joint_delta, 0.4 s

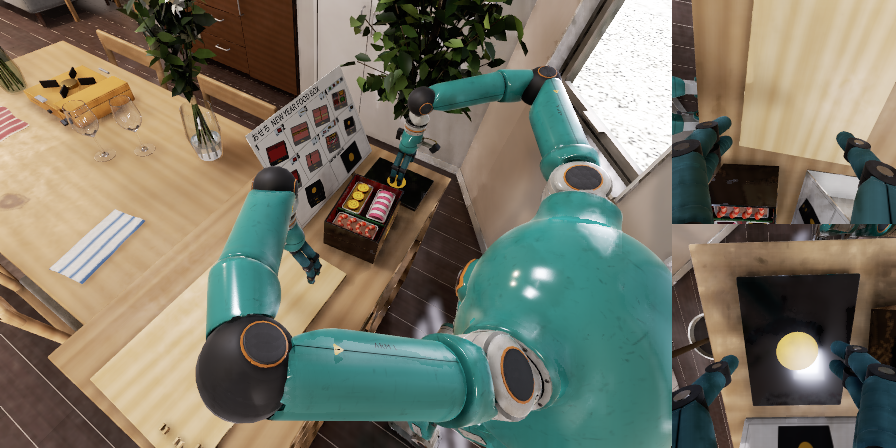R joints 109 84 -80 110 98 -82 -50, 492 -289 60, -1 0 -100, -16 99 0, 101, tips 0 -60 146, 12 59 147, -12 59 147. L joints 148 77 -115 109 -65 75 67, 487 222 142, 0 -1 -100, 97 24 -1, 116, tips 0 68 146, 12 -65 147, -12 -66 146. Torso joints 366. Base. Camera 184 463 777, 36 -49 -79, -77 -64 4

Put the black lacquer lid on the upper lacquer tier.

R491489499493492513507512t500494499i500506499m500506499 Lt500500501i500500500m500501501 B500500500
